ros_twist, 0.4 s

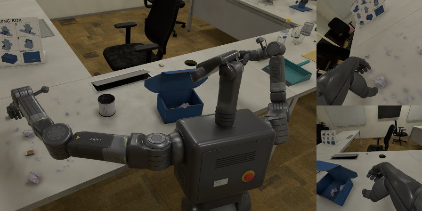R 562 -349 261, 0 64 -77, 100 0 0, 37, tips 15 21 124, 21 73 125, 4 72 125, -12 73 122, -28 75 109. L 571 689 101, 0 -1 -100, -87 -50 0, 58, tips 15 -10 125, 21 -84 125, 4 -83 125, -12 -84 122, -27 -86 109. Base. Camera -514 435 963, 74 -27 -61, -29 -95 6

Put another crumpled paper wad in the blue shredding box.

right_twist: {linear: {x: 0.000, y: 0.001, z: 0.000}, angular: {x: 0.00, y: 0.00, z: 0.00}}
right_gripper: {position: 0.037}
right_thumb: {thumb_x: 0.000, thumb_y: 0.000, thumb_z: 0.000}
right_index: {index_x: 0.000, index_y: 0.000, index_z: 0.000}
right_middle: {middle_x: 0.000, middle_y: 0.000, middle_z: 0.000}
right_ring: {ring_x: 0.000, ring_y: 0.000, ring_z: 0.000}
right_little: {little_x: 0.000, little_y: 0.000, little_z: 0.000}
left_twist: {linear: {x: 0.001, y: 0.006, z: -0.010}, angular: {x: 0.00, y: 0.00, z: 0.00}}
left_gripper: {position: 0.058}
left_thumb: {thumb_x: 0.000, thumb_y: 0.000, thumb_z: 0.000}
left_index: {index_x: 0.000, index_y: 0.000, index_z: 0.000}
left_middle: {middle_x: 0.000, middle_y: 0.000, middle_z: 0.000}
left_ring: {ring_x: 0.000, ring_y: 0.000, ring_z: 0.000}
left_little: {little_x: 0.000, little_y: 0.000, little_z: 0.000}
cmd_vel: {linear: {x: 0.000, y: 0.000}, angular: {z: 0.000}}
